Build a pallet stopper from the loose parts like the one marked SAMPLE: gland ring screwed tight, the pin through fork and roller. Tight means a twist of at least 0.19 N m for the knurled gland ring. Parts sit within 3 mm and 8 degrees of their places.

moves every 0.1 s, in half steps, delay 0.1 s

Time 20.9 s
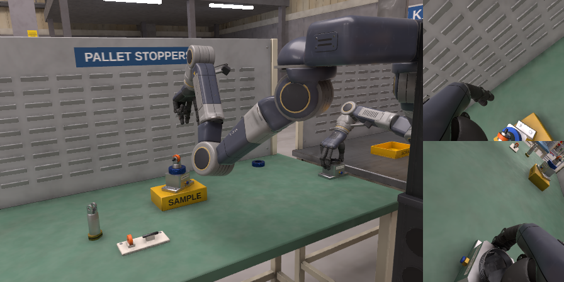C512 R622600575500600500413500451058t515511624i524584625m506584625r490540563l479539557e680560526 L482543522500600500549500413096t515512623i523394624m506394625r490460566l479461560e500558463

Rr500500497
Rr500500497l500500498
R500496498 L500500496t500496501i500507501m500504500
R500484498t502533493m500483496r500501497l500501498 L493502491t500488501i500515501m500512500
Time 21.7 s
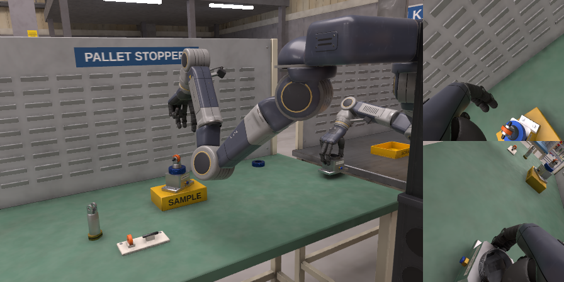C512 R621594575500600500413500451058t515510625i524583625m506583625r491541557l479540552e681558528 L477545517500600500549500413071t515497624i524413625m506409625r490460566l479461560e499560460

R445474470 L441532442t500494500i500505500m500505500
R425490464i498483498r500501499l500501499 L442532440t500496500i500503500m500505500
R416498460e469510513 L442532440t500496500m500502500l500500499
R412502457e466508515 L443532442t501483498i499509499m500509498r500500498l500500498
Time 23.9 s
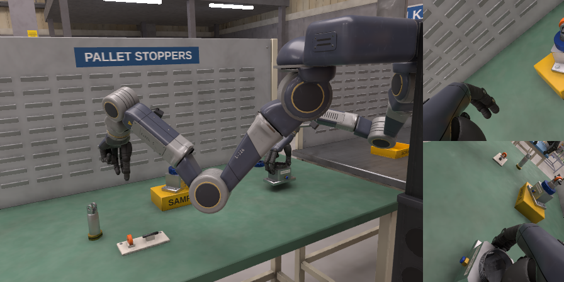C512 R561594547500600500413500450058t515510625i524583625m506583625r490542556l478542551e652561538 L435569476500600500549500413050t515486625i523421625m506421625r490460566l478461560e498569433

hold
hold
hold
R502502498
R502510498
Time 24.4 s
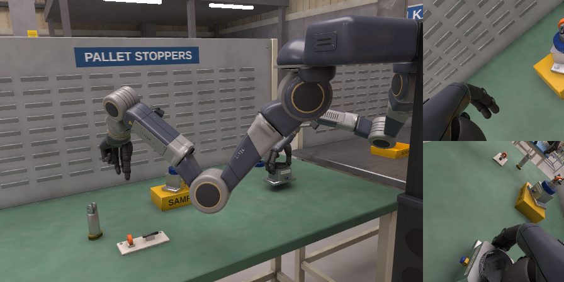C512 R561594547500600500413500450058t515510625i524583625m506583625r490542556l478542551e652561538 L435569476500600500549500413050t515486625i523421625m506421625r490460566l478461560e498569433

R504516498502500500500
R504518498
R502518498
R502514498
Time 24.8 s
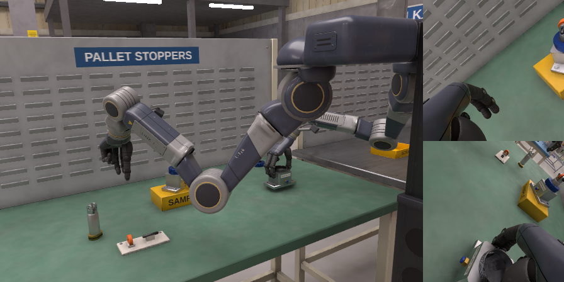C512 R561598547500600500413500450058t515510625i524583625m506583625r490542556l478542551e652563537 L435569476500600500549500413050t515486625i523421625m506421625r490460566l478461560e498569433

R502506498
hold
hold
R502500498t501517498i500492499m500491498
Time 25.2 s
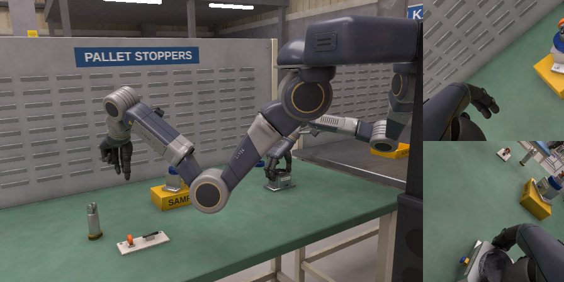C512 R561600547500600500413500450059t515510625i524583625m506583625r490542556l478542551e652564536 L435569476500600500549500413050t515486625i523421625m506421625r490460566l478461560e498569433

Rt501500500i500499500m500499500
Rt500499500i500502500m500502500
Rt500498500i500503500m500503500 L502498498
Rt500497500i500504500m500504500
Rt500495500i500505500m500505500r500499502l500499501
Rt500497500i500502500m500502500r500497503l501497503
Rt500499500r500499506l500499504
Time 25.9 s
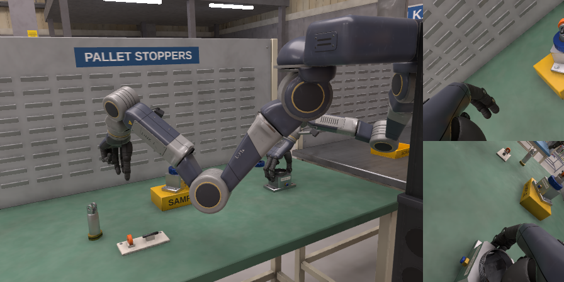C512 R561600547500600500413500450069t515505625i524588625m506588625r490542557l478542551e652564536 L435569476500600500549500413050t515486625i523421625m506421625r490460566l478461560e498569433

R502490500t500495500i500505500m500505500r500500504l500499503 L500498496
R502472500r500500503l500501504 L493502491
R506454501t500497500r500500502 L482508482
R510442505500502500500r500500502 L469512473
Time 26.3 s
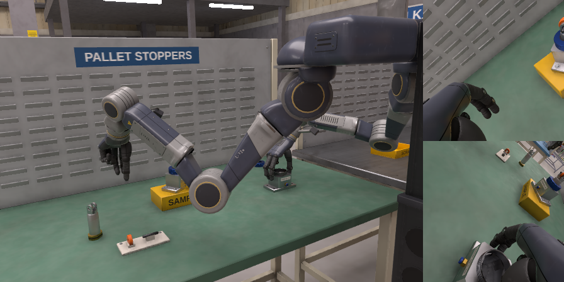C512 R561599547500600500413500450076t515501625i524592625m506592626r490540562l478540555e652563537 L434569476500600500549500413050t515486625i523421625m506421625r490460566l478461560e498569433

R520442520500510500500r500500502l500500501e514474517 L457518464
R536452540500524500500r500500502 L450522459
R553462555500538500500r500500502l500499501 L448522457
R562472564500546500500 L454520461
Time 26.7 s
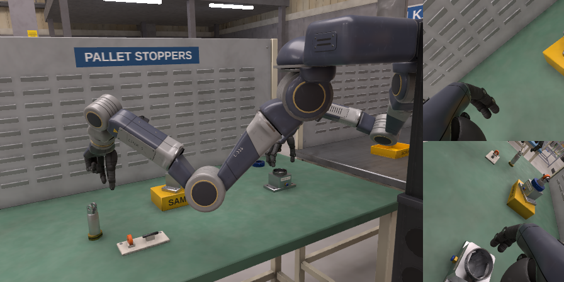C512 R564587551500600501410500456080t515499625i524594625m506594625r490540564l478540558e656558539 L426573469501600500549500413050t515486625i523421625m506421625r490460566l478461560e495566430

R566476569500550500500 L465514470
R566478569500550500500l501500501e543494488 L480508482
R563478571500550500500 L491504489
R563478571500552500500
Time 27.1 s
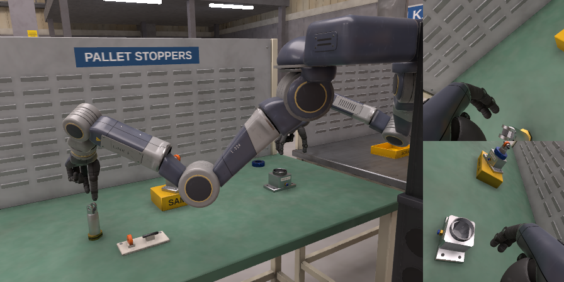C512 R579580567500600500400500495080t515499625i524594625m506594625r490540566l478540559e666559536 L416578461501600500549500413050t515486625i523421625m506421625r490460566l478461560e492562428

R566478569500552500500l500499500 L500498498
R566478569500550500500
R566478569500550498500e524484500
R564478569500550498500e522480502
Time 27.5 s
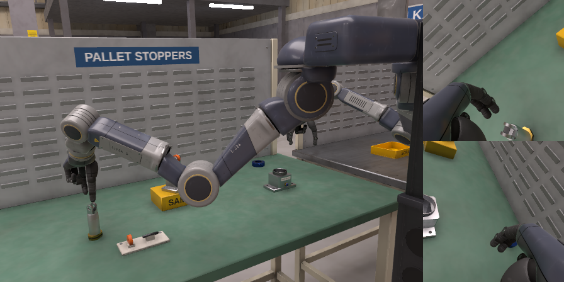C512 R593576583500600500406500534080t515499625i524594625m506594625r490540566l479539559e673558533 L415578461500600500549500413050t515486625i523421625m506421625r490460566l478461560e492562428

R564478569500550500500e516482504
R564478569502548500500e512482505
R553482555502542500500
R536486538502530500500
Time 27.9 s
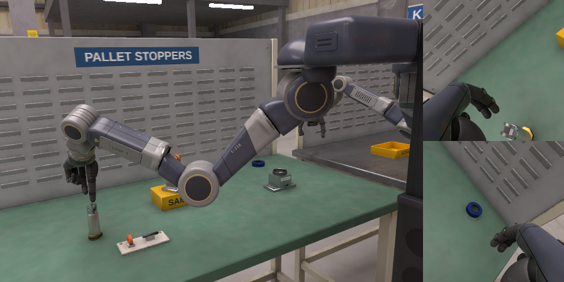C512 R607571599500600499426500567080t515499625i524594625m506594625r490540566l479539559e677554534 L415578461500600500549500413050t515486625i523421625m506421625r490460566l478461560e492562428

R522492520500516498500
R509496507
hold
hold
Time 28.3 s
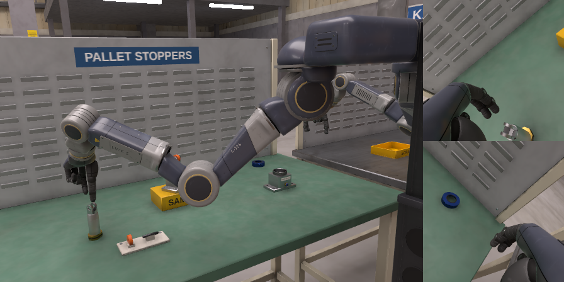C512 R612569605500600499437501577080t515499625i524594625m506594625r490540566l479539559e677552535 L415578461500600500549500413050t515486625i523421625m506421625r490460566l478461560e492562428

hold
hold
hold
R500500498
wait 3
L498512504500498500500
L495530508
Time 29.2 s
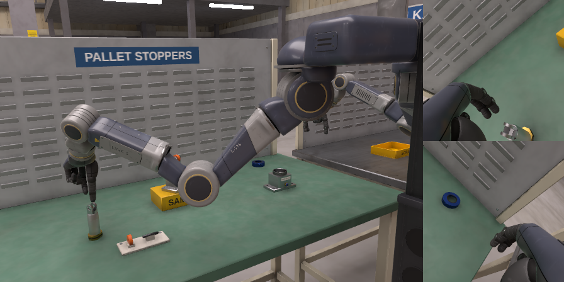C512 R612569605501600500436501577080t515499625i524594625m506594625r490540566l479539559e677552535 L415578461500600500549500413050t515486625i523421625m506421625r490460566l478461560e492562428

L495550506
L498562504t500495500i500504500m500504500
L500554502t500494500i500505500
L502538498t500494500i500505500m500504500
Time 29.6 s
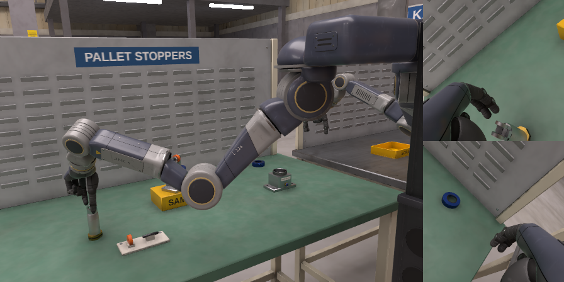C512 R612569605501600499436501577080t515499625i524594625m506594625r490540566l479539559e677552535 L414588462500600500550500413048t515485625i523422625m506422625r490460566l478461560e494565429

L502518498t500499500i501500500m500500501
Lt501492499i500503500m500504500r500500499l501500499
Lt500499500i500502500m500503500r500500501l501500500
Lt500493499i499504500m500504499r500500499l500500499
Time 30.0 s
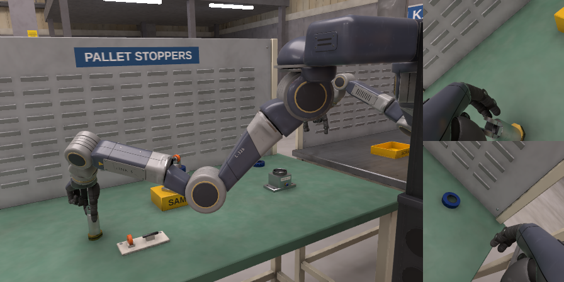C512 R612569604501600500436501577080t515499625i524594625m506594625r490540566l479539559e677552535 L414594462500600500550500413040t515480625i524426625m506424625r490460566l478461560e496566429

Lt500499500i500502500m500503500r500500501l500500501
Lt500497500i500504500m500504500
Lt500502500i500504500m500504500
Li500504500m500505500
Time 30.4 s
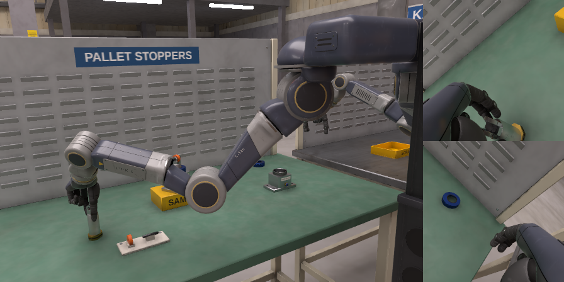C512 R612569605501600500436501577080t515499625i524594625m506594625r490540566l479539559e677552535 L414594462500600500550500413030t515475624i524430625m506430625r490460566l479461560e496566429

Lt500502500i500504500m500504500
Li500504500m500504500l500500499
Li501500500m500505500
Li500499500m500505500
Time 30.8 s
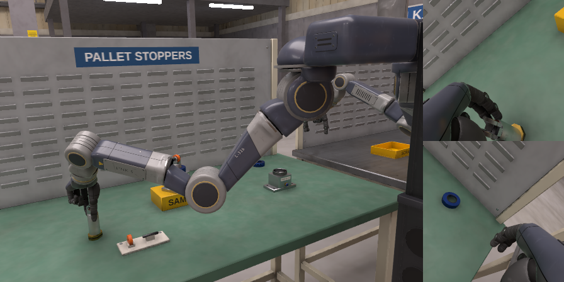C512 R612569605501600499436501577080t515499625i524594625m506594625r490540566l479539559e677552535 L414594463500600500550500413027t515477624i524435625m506435625r490460567l479461560e496566429

Lt501492499i499504499m500503499r500500499
Lt501482496i499509498m500506497r500500497l500500497
Lt501485497i499507498m500505497l501500497
Lt501484496i499508498m500507496r500500497
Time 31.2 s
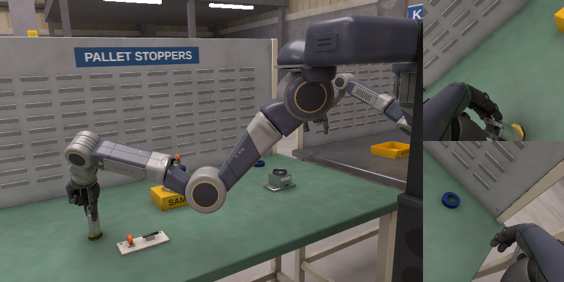C512 R612569605501600500436501577080t515499625i524594625m506594625r490540566l479539559e677552535 L414594462500600500550500413023t515475624i524436625m506437625r490460565l478461558e496566429

Lt501482495i498510497m500509496r500500497l501499498
Lt501480494m500510496r500500497l501499498
Lr500500497l500500498
Lr500500497l500500498
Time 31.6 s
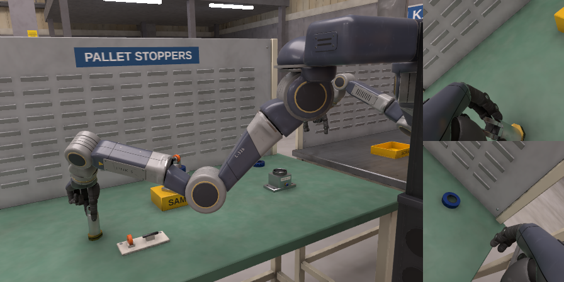C512 R612569605501600500436501577080t515499625i524594625m506594625r490540566l479539559e677552535 L414594462500600500550500413022t515474624i524436625m507437625r490460561l479460555e496566429

L502496498l500500498
L502482498r500499497l500499498
L504464500
L512446505t502478493i498512496m499511495l500499499
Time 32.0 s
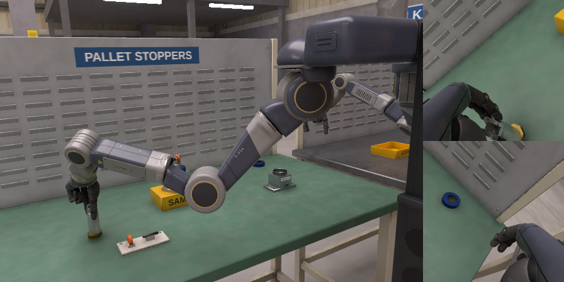C512 R612569605501600500436501577080t515499625i524594625m506594625r490540566l479539559e677552535 L414593462500600500550500413022t515474624i524436625m507437625r490460558l479460553e496566429

L527434513500502500500t502475491i498513495m499512494r499499499l500499499
L552436527500506500500t503472490i498515495m499514494
L572444541500510500500r500498499
L584452546500514500500e517518510
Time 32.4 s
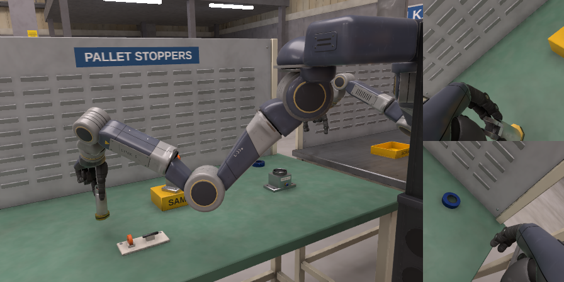C512 R612569604501600500436501577080t515499625i524594625m506594625r490540566l479539559e677552535 L422579467500600500547500412021t515473624i524436625m506437625r490459557l478458551e495566430

L588454549500514500500
L588456549500514498500
L588454549500514498500
L588456549500514498500
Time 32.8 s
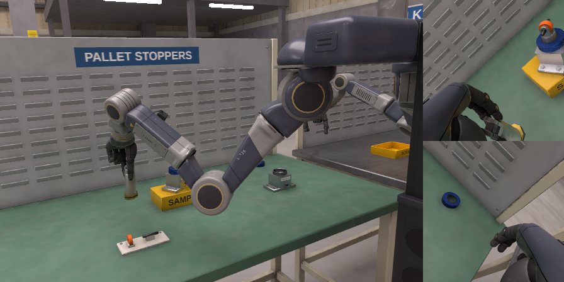C512 R612569605501600499436501577080t515499625i524594625m506594625r490540566l479539559e677552535 L441569478499600500537500407021t515473624i524437625m506437625r490457556l478458551e499570433

L590458549502514498500
L591466551502514498500
L593474553500514500500
L593482553500514500500e511506513
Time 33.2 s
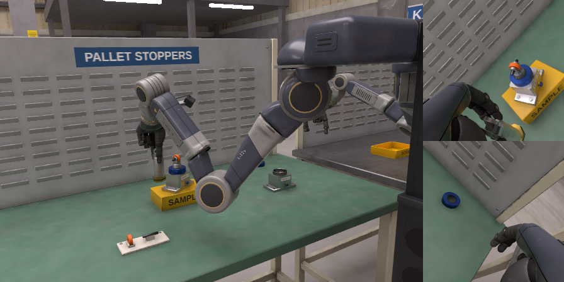C512 R612569605501600500436501577080t515499625i524594625m506594625r490540566l479539559e677552535 L458562488500600500529500404021t515473624i524437625m506437625r490457556l478458551e502571438

L593490551500514498500e501502494
L593494551500514498500e493498485
L593498551500512498500e489494487
L593498551500512498500e490494499
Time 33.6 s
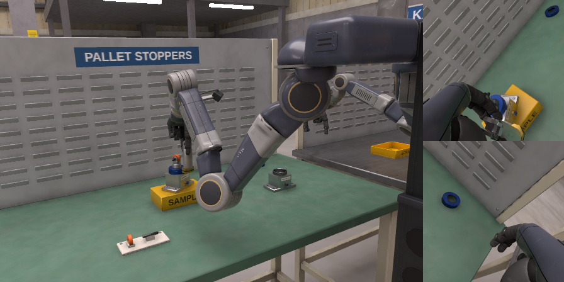C512 R612569605501600499436501577080t515499625i524594625m506594625r490540566l479539559e677552535 L481560502499600500517500401021t515473624i524437625m506437625r490457556l478458551e503572439

L593500551500514498500e498496520
L593504553502514500500
L593508553502514500500
L591510551500514500500
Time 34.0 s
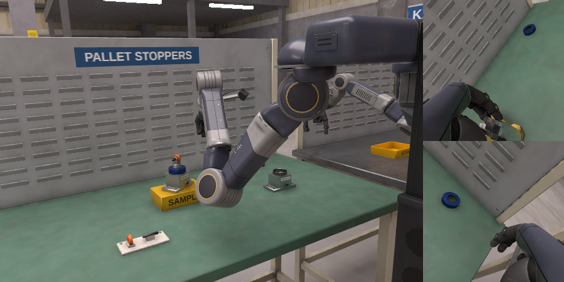C512 R612569605501600499436501577080t515499625i524594625m506594625r490540566l479539559e677552535 L502561514499600500507500400021t515473624i524437625m506438625r490457556l478458551e503571442

L591514551500512498500
L591516551502512498500
L592516549502514500500
L592516549500514500500
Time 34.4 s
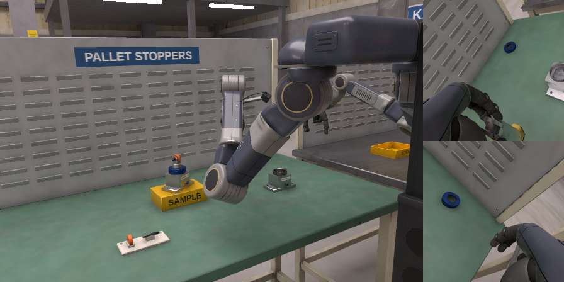C512 R612569605501600499436501577080t515499625i524594625m506594625r490540566l479539559e677552535 L523565526500600500497500400021t515473624i524437625m506438625r490457556l478458551e507572451

L591516551500514500500e514490544
L591518551502514500500e516488544
L590516549502512500500e522490544
L588516549502512498500e526488547
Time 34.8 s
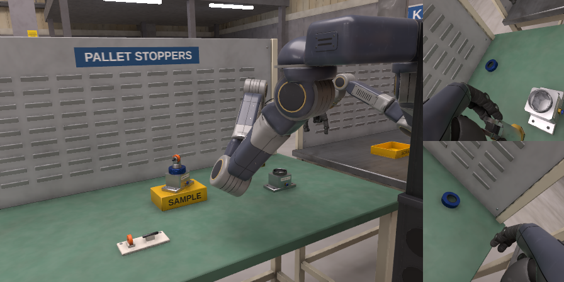C512 R612569605501600499436501577080t515499625i524594625m506594625r490540566l479539559e677552535 L543569538499600499486499401021t515473624i524437625m506438625r490457556l478458551e511570461

L582514546502512498500e524486545
L561510534502510500500
L538504520502506500500
L517500508
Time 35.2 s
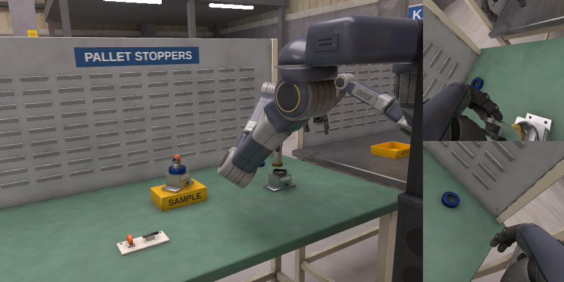C512 R612569605501600499436501577080t515499625i524594625m506594625r490540566l479539559e677552535 L559573548499600500478500402021t516473624i524437625m506438625r490457556l478458551e516567471

hold
hold
hold
hold
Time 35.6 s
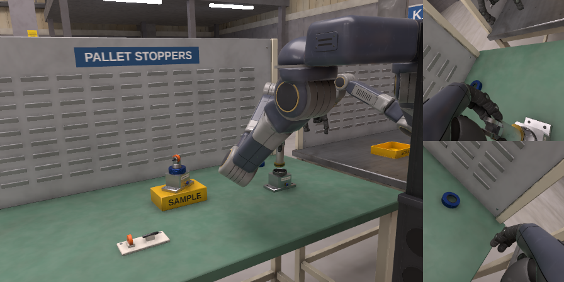C512 R612569605501600499436501577080t515499625i524594625m506594625r490540566l479539559e677552535 L561573548500600500478500403021t516473624i524437625m506438625r490457556l478458551e517567472

hold
L496498496
hold
L496496496t501473490m500513494
hold
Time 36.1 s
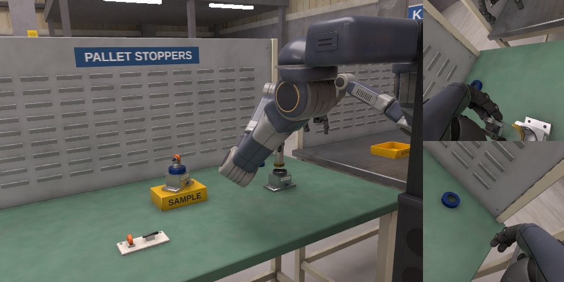C512 R612569605501600499436501577080t515499625i524594625m506594625r490540566l479539559e677552535 L561573548500600500478500403021t516473624i524437625m506438625r490457556l478458551e517567471

hold
hold
L501508494498500498500
L501518492496498496500
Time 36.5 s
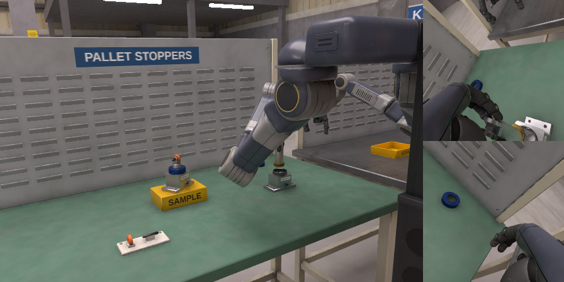C512 R612569605501600499436501577080t515499625i524594625m506594625r490540566l479539559e677552535 L560573548500600500478500403021t515473624i524437625m507437625r490457556l478458551e517567471

L501522492498498496500
L498524496
L498528498
L500532496
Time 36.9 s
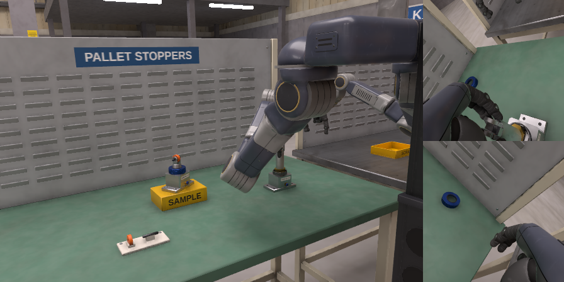C512 R612569605501600499436501577080t515499625i524594625m506594625r490540566l479539559e677552535 L561578547502600499478499402021t515473624i524437625m507437625r490457556l478458551e518570468

L500538496t503473490
L498542496
L500538496
L500528498
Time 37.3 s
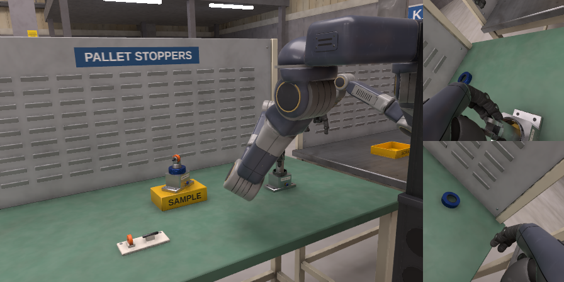C512 R612569605501600499436501577080t515499625i524594625m506594625r490540566l479539559e677552535 L561587547502600499478499402021t515473624i524437625m507437625r490457556l478458551e520574464

L500514498
hold
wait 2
L498500496t501486496i499508497m499507497
Lt500499500i500500501m500501500
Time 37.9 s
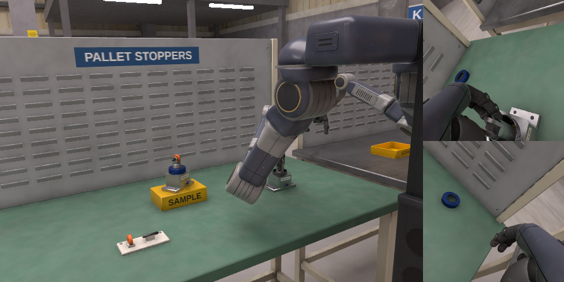C512 R612569605501600499436501577080t515499625i524594625m506594625r490540566l479539559e677552535 L561591547502600499478499402022t515473624i524437625m507437625r490457556l478458551e521576462

Lt500501500i500498500m500498500
Lt500502500i500497500m500497500
Lt500503500i500497500m500496500
Lt500504500i499495500m500494500r500501502l500501501
Lt500502500r500503503l500501503
Lr500502506l500501503
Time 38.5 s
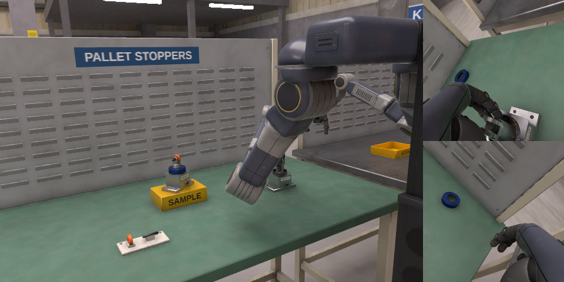C512 R612569605501600499436501577080t515499625i524594625m506594625r490540566l479539559e677552535 L561591547502600499478499402031t515477624i524432626m507432625r490458557l478459551e521576461

R494500497 L500490498t500499500r500501504l501501506
R484504500 L500476498
R469510505 L498456498r500500502l501501504
R451518509 L498434498r500500502l500500502e483468534
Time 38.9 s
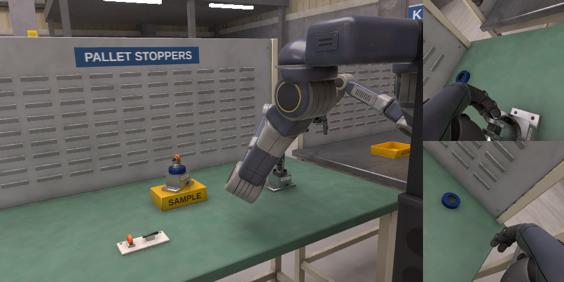C512 R611570605501600499436501577080t515499625i524594625m506594625r490540566l479539559e676552535 L561590547502600499478499402034t515478624i524429626m507429625r490460562l479460557e521575463

R436526514 L493432493r500500502l500500501
R428530515 L483448488500498498500r500500502l500500501
R424530515 L468466481497492486500t500509500i500491500m500492500r500500502
R424528515 L450480473495480469500t500517500i500483500m500483500
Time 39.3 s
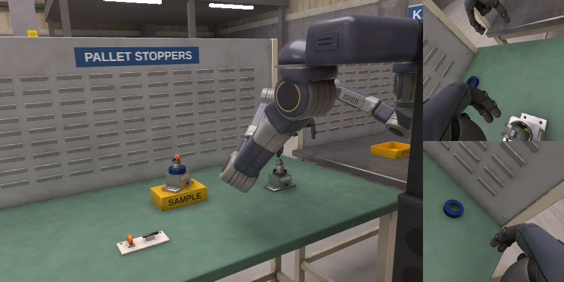C512 R598576608501600499436501577080t515499625i524594625m506594625r490540566l479539559e668552540 L559576546503600499479500402033t515477624i524429626m507429625r490460564l479461559e517569468

R424528517e447490523 L441492468494472457500t500524500i500477500m500477500
R424530517e446488521 L435500463497470453500t500519500i500482500m500481500
R424530517e440490516 L435504461499468452500
R424530517e434490514 L435506461503468452500
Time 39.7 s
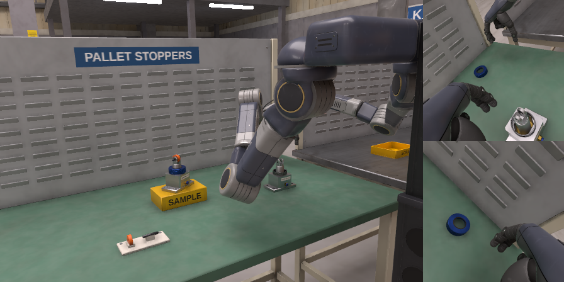C512 R581583613501600499436501577080t515499625i524594625m506594625r490540566l479539559e656550545 L548573540532595499498500400080t515501624i524405626m507405626r490460566l479461560e517576457

R426528517e431488511 L439512464505470454500
R426530517e429484509 L447520467506472456500
R428528515 L462534474508472461500
R434526514 L483548486512474463500
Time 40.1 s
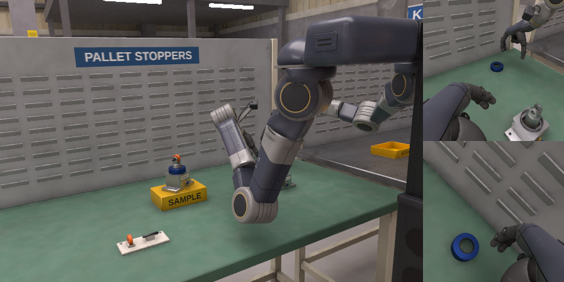C512 R564590617501600499436501577080t515499625i524594625m506594625r490540566l479539559e640547548 L536576533562577513521500402088t515505624i524402626m507402626r490460566l479461560e526585442

R449520511 L503558494514474461500
R467514507 L514564501516470457500
R483506504 L527560509515474465500
L541554516510484479500
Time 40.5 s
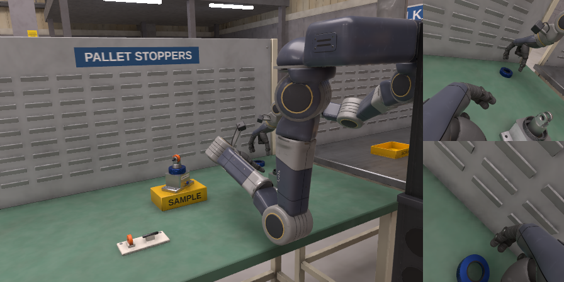C512 R552595620501600499436502577080t515499625i524594625m506594625r490540566l479539559e627543548 L534585532576556532539500408088t515505624i524402626m507401626r490460566l479461560e545590429

R500498498 L544542520505492490500
L536526518502496496500
L523514512
L510504503
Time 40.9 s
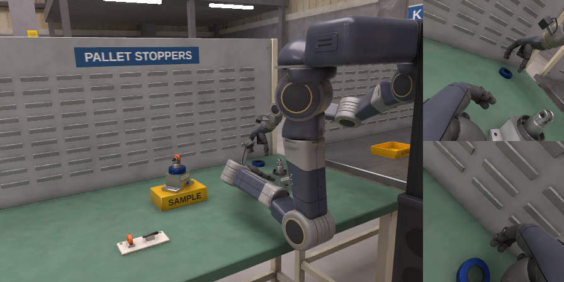C512 R551595620501600499436501577080t515499625i524594625m506594625r490540566l479539559e625543548 L543596537579542545549500413088t515505624i524402626m507401626r490460566l479461560e553590424

hold
hold
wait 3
L502498500
hold
